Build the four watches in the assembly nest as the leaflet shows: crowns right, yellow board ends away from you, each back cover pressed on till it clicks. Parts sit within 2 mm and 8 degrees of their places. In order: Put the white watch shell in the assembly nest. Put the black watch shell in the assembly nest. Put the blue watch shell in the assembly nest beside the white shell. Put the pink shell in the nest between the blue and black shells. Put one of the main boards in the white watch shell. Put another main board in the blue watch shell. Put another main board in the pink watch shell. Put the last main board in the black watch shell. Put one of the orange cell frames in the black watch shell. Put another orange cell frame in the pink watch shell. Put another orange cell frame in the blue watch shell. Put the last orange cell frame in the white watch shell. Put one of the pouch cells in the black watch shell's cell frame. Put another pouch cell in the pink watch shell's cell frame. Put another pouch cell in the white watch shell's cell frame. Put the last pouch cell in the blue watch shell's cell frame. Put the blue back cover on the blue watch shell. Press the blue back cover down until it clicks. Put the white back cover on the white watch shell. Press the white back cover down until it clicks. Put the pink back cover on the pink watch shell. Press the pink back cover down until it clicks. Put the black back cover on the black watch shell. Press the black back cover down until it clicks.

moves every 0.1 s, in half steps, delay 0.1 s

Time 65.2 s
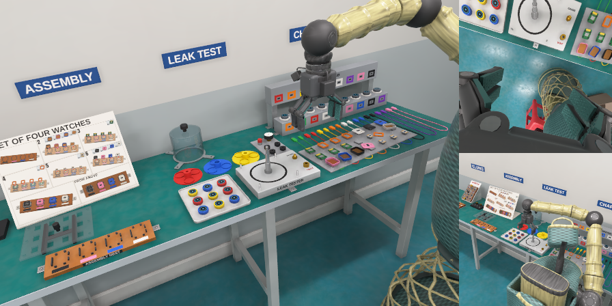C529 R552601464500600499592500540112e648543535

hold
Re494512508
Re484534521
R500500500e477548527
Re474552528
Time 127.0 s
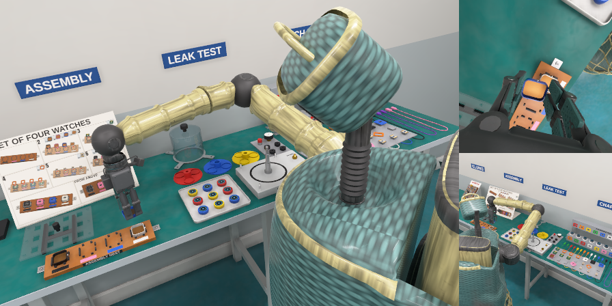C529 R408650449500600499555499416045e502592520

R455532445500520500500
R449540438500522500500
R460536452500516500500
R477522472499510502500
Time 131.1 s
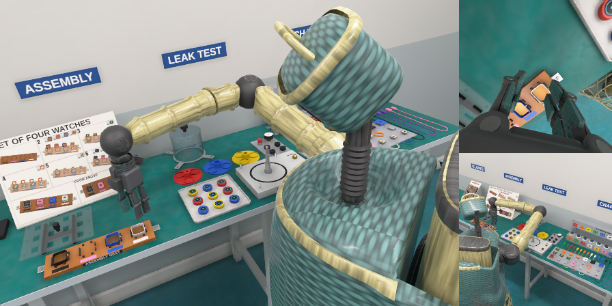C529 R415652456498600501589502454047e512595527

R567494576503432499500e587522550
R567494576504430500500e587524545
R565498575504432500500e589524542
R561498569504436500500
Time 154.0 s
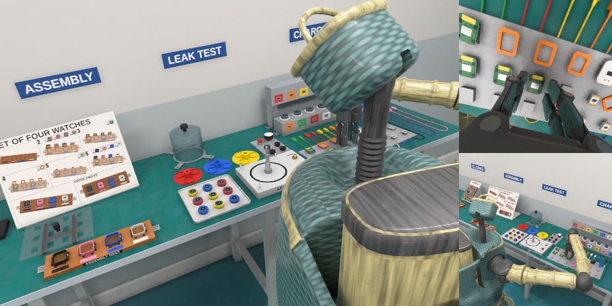C529 R601661542501600500589499545041e701612478

R498514499
R500514500
R500510500
Re503508499
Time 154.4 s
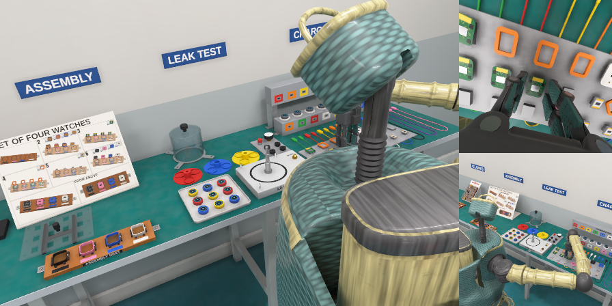C529 R601664542501600500589499545041e701613478

R498502499
hold
hold
R500498500500498500489
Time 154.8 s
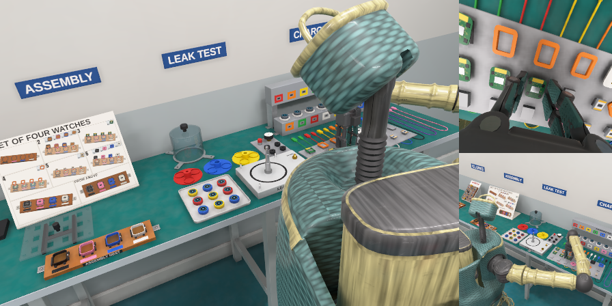C529 R601664542501600500589499545041e701614478

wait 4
R498498499500500500496
hold
hold
hold
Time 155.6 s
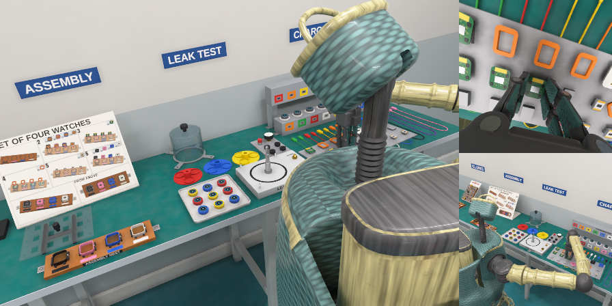C529 R601664542501600500589499546033e701613478

hold
hold
R501498498
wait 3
R494488499500502500500
R485476495500504500500
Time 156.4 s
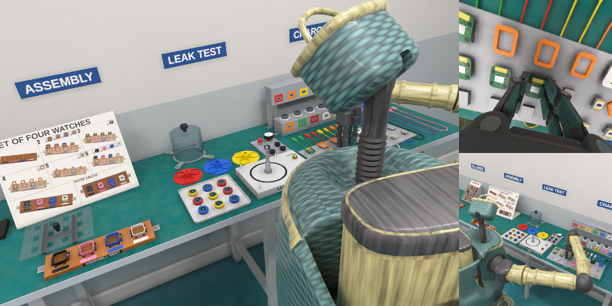C529 R601663542501600500589499546033e701613478

R463474490500508500500
R440480486500512500500
R420482482500516500500e455490541
R409480479500520500500
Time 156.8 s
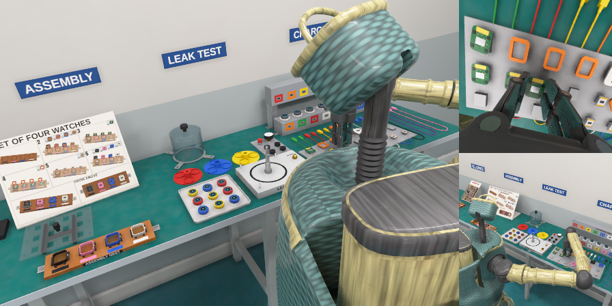C529 R589658539501600500593499538033e694610484

R405482477500522500500
R405482477499522502500
R401480476499520502500
R401480476500520500500e429482545
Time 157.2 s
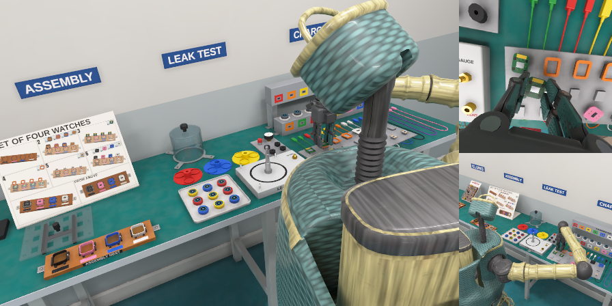C529 R571655535501600500597499524033e680605494

R401486476500520500500
R403494476499520502500
R403496476501522503500
R403498476502522501500e418486536
